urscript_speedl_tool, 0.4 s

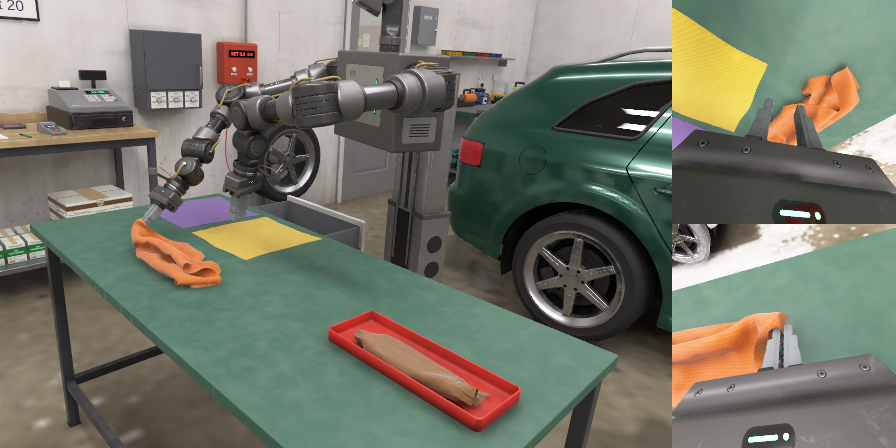R -553 518 1505, -54 67 -51, -69 0 73, 3. L -249 438 1374, -18 98 9, -45 0 -90, 31. Base. Camera 1389, 2 31 95, 100 -5 0

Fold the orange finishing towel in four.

speedl(in_tool([0.000, -0.001, 0.001, 0.01, 0.00, -0.01]), a=5) # right
rq_move(255) # right
speedl(in_tool([0.001, 0.001, 0.001, 0.00, 0.00, 0.00]), a=5) # left
rq_move(184) # left
set_base([0.000, 0.000, 0.000])
